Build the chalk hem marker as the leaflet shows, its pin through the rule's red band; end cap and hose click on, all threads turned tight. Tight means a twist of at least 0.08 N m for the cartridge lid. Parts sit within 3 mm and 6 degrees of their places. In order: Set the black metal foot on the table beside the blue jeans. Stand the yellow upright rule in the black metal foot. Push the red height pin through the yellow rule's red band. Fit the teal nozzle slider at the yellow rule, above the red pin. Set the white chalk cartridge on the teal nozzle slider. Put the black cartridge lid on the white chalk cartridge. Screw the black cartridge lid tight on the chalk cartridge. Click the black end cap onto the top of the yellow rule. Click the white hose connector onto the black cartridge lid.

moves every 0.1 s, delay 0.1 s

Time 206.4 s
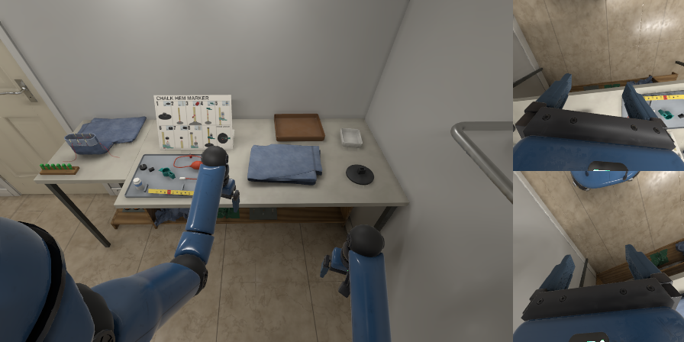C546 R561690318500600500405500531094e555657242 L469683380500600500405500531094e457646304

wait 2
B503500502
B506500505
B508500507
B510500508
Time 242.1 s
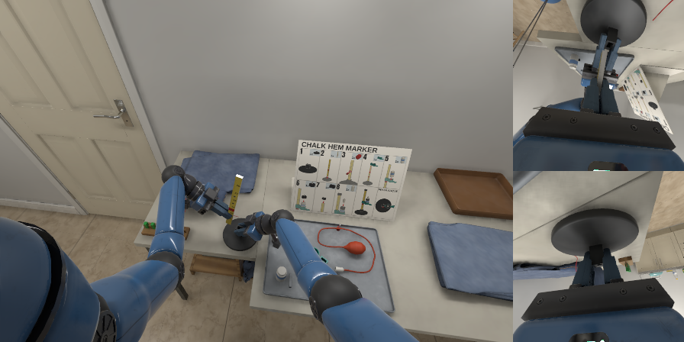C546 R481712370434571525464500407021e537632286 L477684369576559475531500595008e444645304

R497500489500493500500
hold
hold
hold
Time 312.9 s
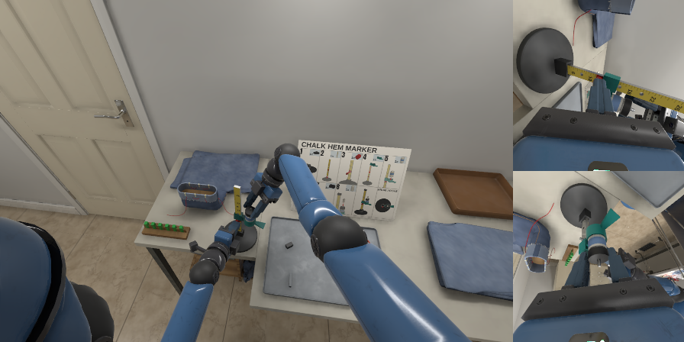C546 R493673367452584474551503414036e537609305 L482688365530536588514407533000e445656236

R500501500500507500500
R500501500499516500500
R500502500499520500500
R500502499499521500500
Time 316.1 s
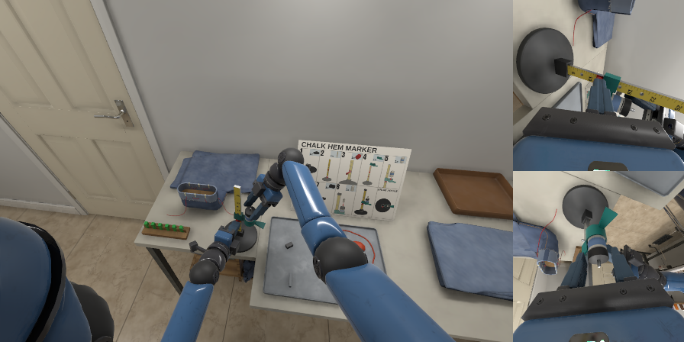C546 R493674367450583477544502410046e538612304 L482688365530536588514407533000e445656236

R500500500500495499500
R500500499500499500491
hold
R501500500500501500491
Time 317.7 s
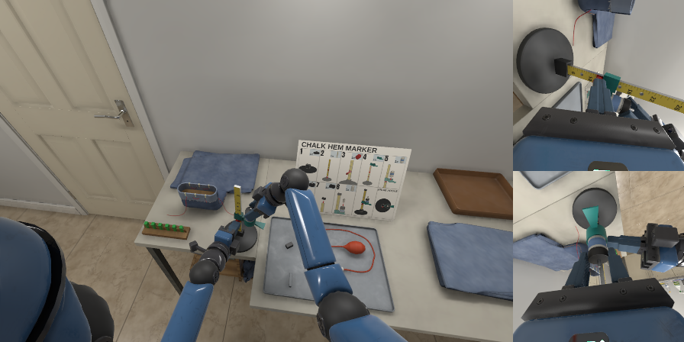C546 R494674367451584525451498413036e541643275 L482688365530536588514407533000e445656236

R500502500497548500500
R500502500498548499510
R500501500498535500500
R500501500499515500500
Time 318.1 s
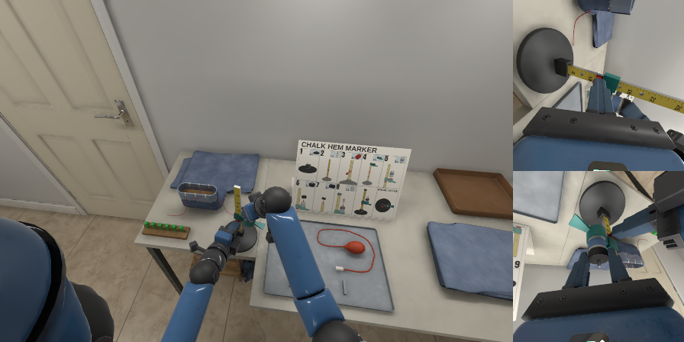C546 R493674367478585548407496465036e536646268 L482688365530536588514407533000e446656236

hold
hold
R500499500501488500500
R499498499502468500500
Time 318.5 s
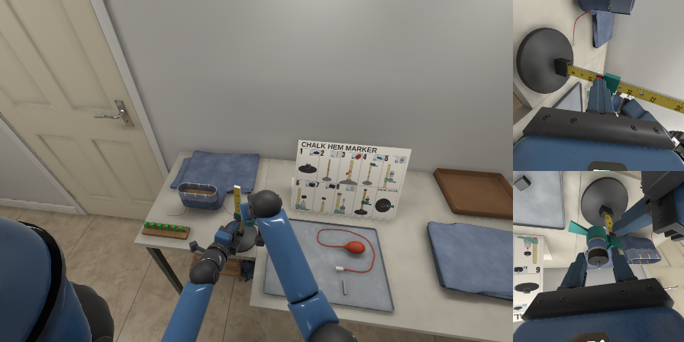C546 R493674366480585548405495469046e536646268 L482689364530536588514407533000e445656236

R500498500502456500500
R500499501502453501500
R500500500502453500500
R500500500502453500500
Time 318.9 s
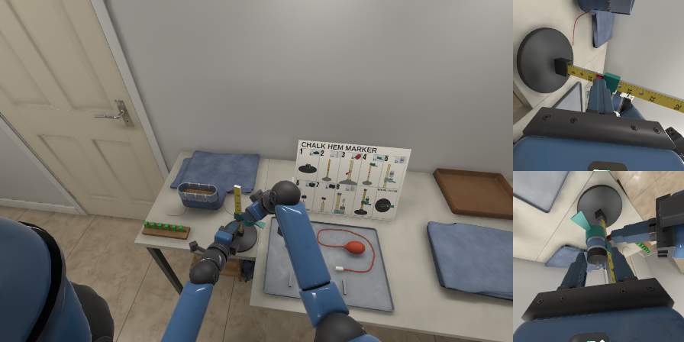C546 R493674367454584528444497417046e541642277 L482688365530536588514407533000e445656236

R500500500502453500500
R500499500503453500500
R500499499503460500500
R500499499502471500500
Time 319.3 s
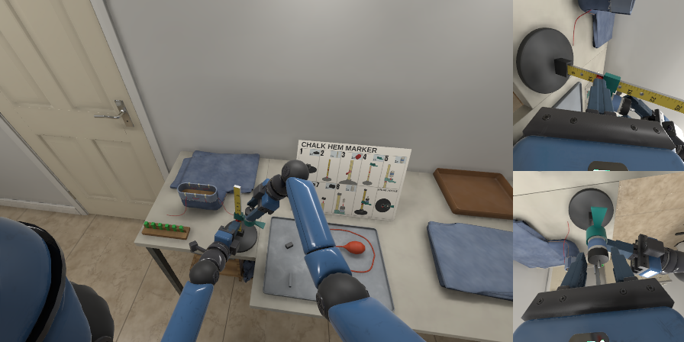C546 R493674367445583494512501401046e540627293 L482689365530536588514407533000e445656236

R500500499501477500500
R500500499501479500500
R501500500501481500491
R501500500501489499500
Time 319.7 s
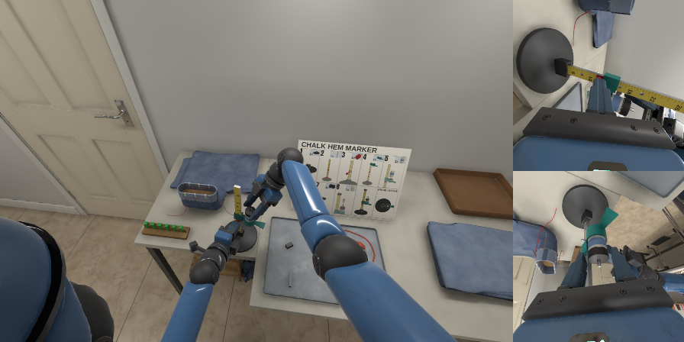C546 R493674367450583476546502411046e538610305 L482688365530536588514407533000e445656236

hold
hold
R501500499500500500491
hold
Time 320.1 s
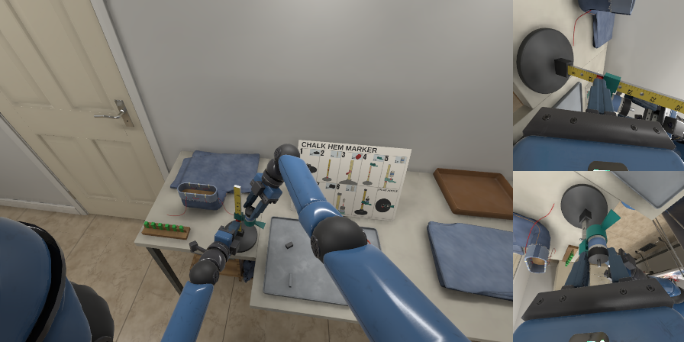C546 R494674367452584474552503414037e537608305 L482689365530536588514407533000e446656236

R500501500500503500500
R500503500499511500500
R500506500499519500500
R500509499499523500500
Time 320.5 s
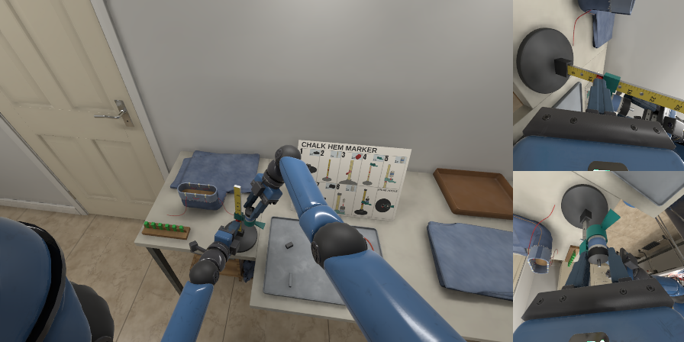C546 R494674367449583479542502409036e539618300 L482688365530536588514407533000e446656236

R499512499498529499500
R499516499497536499500
R499520499497539499500 L499501502499500500500
R498524499497540498500
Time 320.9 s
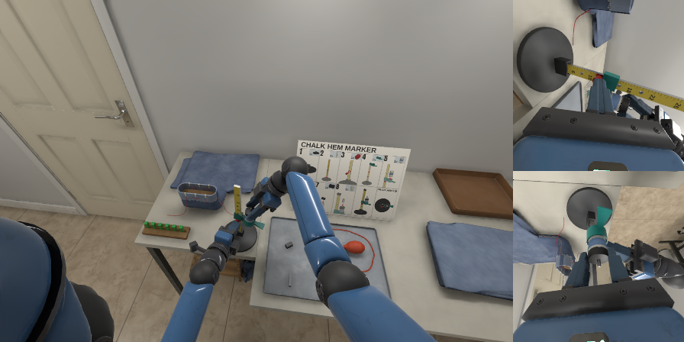C546 R493675368443582503496501400036e542635287 L482688365530535588514407533000e445656237

R498524499496540498500
R498521499496540498500
R499519499496541498500
R499519500496541498500
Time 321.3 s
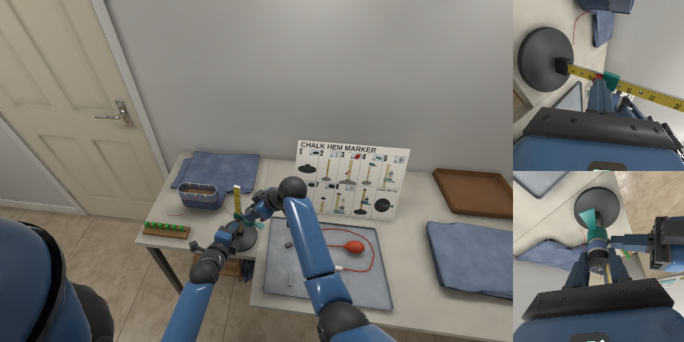C546 R493676368454583532440497420036e540645273 L481688365530536588514407533000e445656237

R499519500495540498500 L500501502
R499519500495539499500
R499519500496528499500
R498519500497512499500
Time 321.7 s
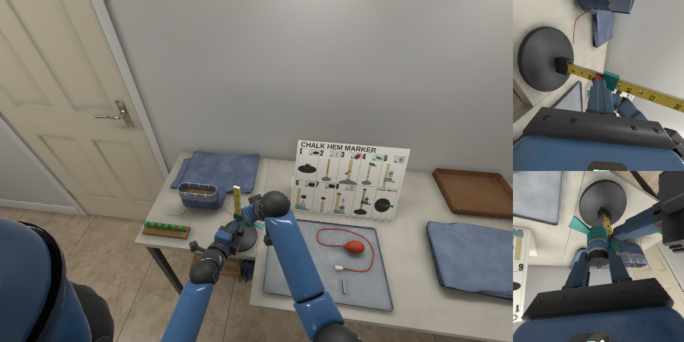C545 R493676368477584550406495466036e536647268 L482688365530536588514407533000e445656237

R499514501
R500508501
R500502501
R500497500498501499510
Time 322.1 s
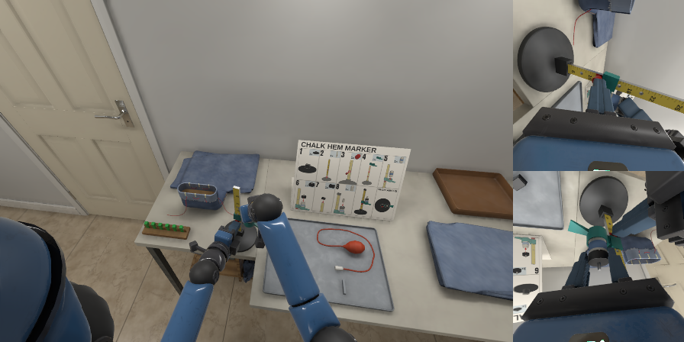C546 R493676367480584550404495471036e535647267 L482688365530536588514407533000e445656236

R500495499
R500496499499500500500
hold
hold
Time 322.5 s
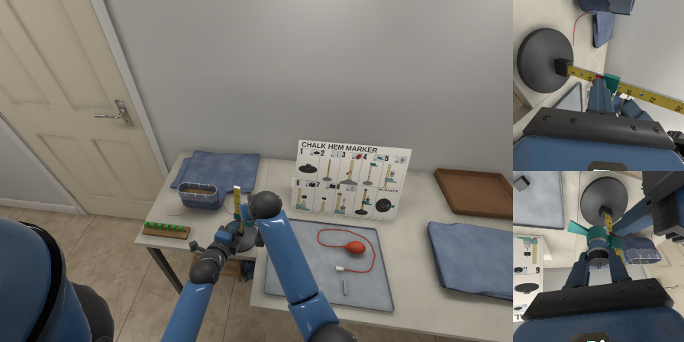C546 R494675367481585549404495472044e535646268 L482688364530536588514407533000e445655236

hold
hold
hold
hold
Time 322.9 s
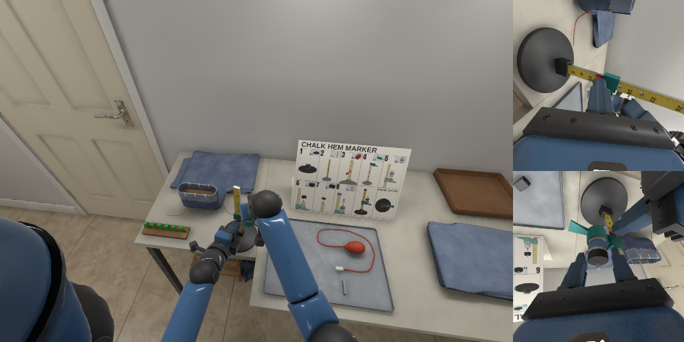C546 R494675367481585548404495472046e535646267 L482688364530536588514407533000e446656236

R506486491500501500500
R515475483500504500500 L500500500
R532482481499512500500
R548495482498521500497
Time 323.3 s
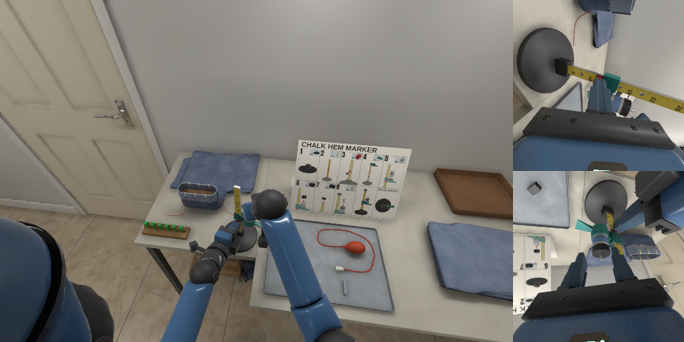C546 R501667361485586550402495480046e538649264 L482688365530536588514407533000e446656236

R558504484497527500500
R560511486496531499500
R552520489496534499500
R540527492497536500497
